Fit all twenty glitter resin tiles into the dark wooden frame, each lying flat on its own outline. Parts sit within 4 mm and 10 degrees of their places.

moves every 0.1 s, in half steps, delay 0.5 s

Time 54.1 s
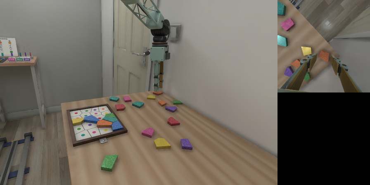C522 R535575474509600497537500593064e463457384

R500504500
R500502500500500500485
hold
hold
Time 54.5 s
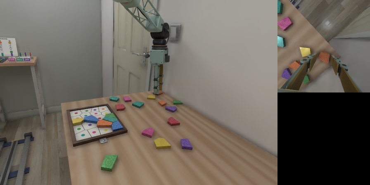C522 R535579474508600497537500593064e463459384

hold
R500498500
R500490500
R500478500
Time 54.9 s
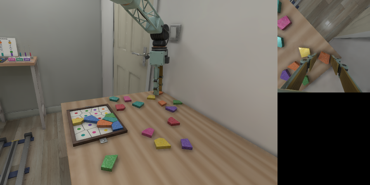C522 R535581473508600497537500593064e464460384

R495464494500510500500
R488452489500522500500
R477452480500530500500
R466462471499536501500
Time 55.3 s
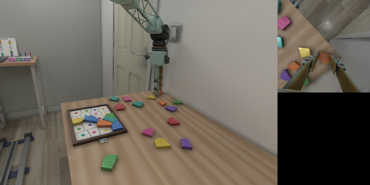C522 R535581473508600497537500593052e464460384

R457472461499538501500
R450480453499538501500
R445488450499538501500
R443496449497538503500
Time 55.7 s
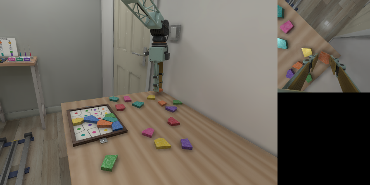C522 R534572472508600496547499588052e461450383

R443500449497538503500
R442498450497538503500
R442498450497538503500
R443500449497538503500
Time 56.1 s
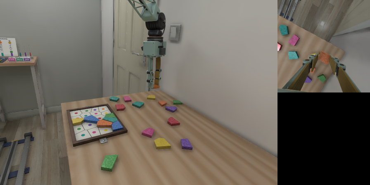C522 R525568464508600495567499574052e458437379

R442500447498538504500
R442498447498540504500
R443498449497540503500
R443500449497538503500
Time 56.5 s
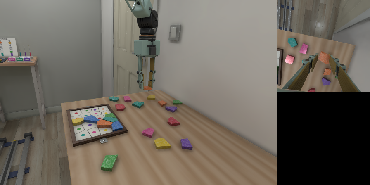C522 R513567453506600493586498551052e452422375

R443500449497538503500
R443500449498538504500
R442500450498538504500
R443500449497538503500
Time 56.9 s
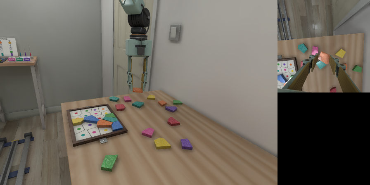C522 R500567442503600493597498524052e447410370

R443498449497538503500
R443500449497538503500
R445504450498538504500
R447510453498538504500
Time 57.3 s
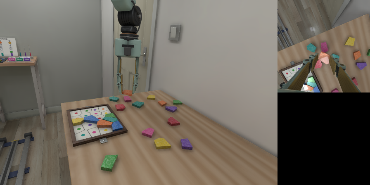C522 R488567431501600493600499495052e442401365

R457516458497538503500
R464520466497536503500
R474524477498532504500
R484522485498526504500
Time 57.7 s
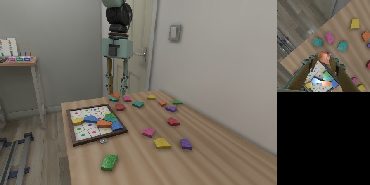C522 R473567418498600493593499463052e436391360

R493516493499514501500
R497510497499504501500
hold
hold
